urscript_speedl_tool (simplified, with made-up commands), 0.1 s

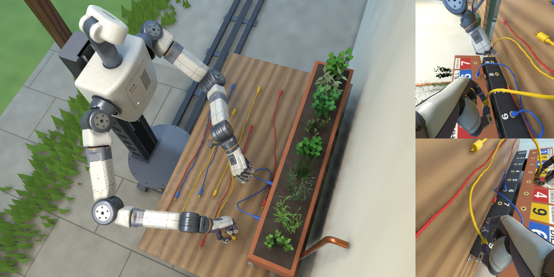R -39 1366 199, 49 64 -60, 66 17 73, 1, tips 16 35 106, 25 56 108, 6 45 63, -10 43 56, -22 42 50. L 46 1278 432, 71 68 -17, 17 7 98, 4, tips 18 -32 108, 19 -56 109, 6 -45 63, -10 -43 56, -22 -42 51. Base. Camera 1422, -9 90 42, 99 10 0

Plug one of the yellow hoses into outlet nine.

right: speedl(in_tool([0.008, 0.016, 0.046, -0.45, -0.07, -0.54]), a=5)
right: rq_move(255)
right: set_thumb([-0.002, -0.018, 0.009])
right: set_index([-0.007, 0.024, 0.016])
right: set_middle([0.000, 0.010, -0.009])
right: set_ring([0.000, 0.000, 0.000])
right: set_little([0.000, 0.000, 0.000])
left: speedl(in_tool([0.007, -0.169, 0.027, 0.57, 0.01, 0.12]), a=5)
left: rq_move(255)
left: set_thumb([0.000, 0.000, 0.000])
left: set_index([0.000, 0.000, 0.000])
left: set_middle([0.000, 0.000, 0.000])
left: set_ring([0.000, 0.000, 0.000])
left: set_little([0.000, 0.000, 0.000])
set_base([0.000, 0.000, 0.00])
